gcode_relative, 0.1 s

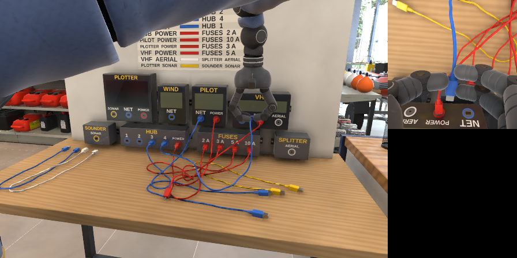R 806 -480 184, 12 -2 -99, 0 100 -2, 7, tips 0 -16 158, 15 11 159, -15 15 160. Base. Camera -102 -538 413, 93 26 -28, 27 -96 0

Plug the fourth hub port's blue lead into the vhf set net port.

G91 G1 X12.0 Y8.8 Z-7.3 A-0.2 B-0.1 C1.3 S0.0
